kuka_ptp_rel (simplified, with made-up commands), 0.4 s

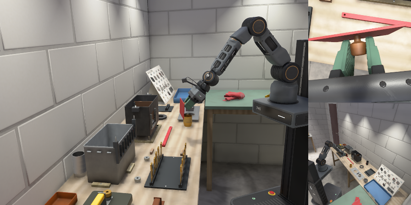R joints 9 33 111 -130 8 -49, 602 -105 203, 64 -21 -74, -23 -97 8, 22. Torso joints 585. Base. Camera 1204 1144 594, -31 -92 -26, -94 33 -4

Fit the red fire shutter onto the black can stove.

PTP_REL {A1 0.92, A2 1.50, A3 -4.64, A4 24.14, A5 -0.96, A6 -22.78}
GRIP(8.7)
SET_base({forward 0.1, left 0.0, turn_left -0.05})
